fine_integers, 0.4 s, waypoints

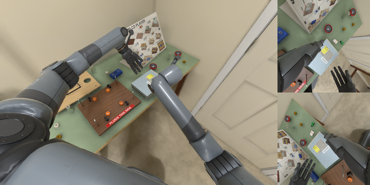R 621 114 991, 53 77 -35, 15 -49 -86, 28, tips 58 103 74, 33 143 96, 6 153 101, -22 144 97. L 663 192 995, -30 -89 -33, -47 -16 87, 28, tips 58 -103 74, 33 -143 97, 6 -153 102, -22 -144 97. Base. Camera 120 26 1493, 56 20 -80, 34 -94 0
62064,11407,99117,-19751,1935,-6706,2839,5809,10287,7408,3331,14256,9616,560,15296,10134,-2184,14394,9724,66256,19229,99506,17843,-6823,530,2799,5788,-10327,7414,3330,-14255,9669,560,-15296,10162,-2185,-14404,9726,0,0,0

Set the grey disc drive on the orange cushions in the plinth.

62804,12336,94485,-19766,1929,-6701,2831,5783,10298,7406,3283,14287,9691,560,15244,10123,-2163,14402,9775,66004,18509,94541,17852,-6822,537,2787,5767,-10375,7431,3343,-14252,9672,560,-15335,10110,-2147,-14470,9686,0,0,-2
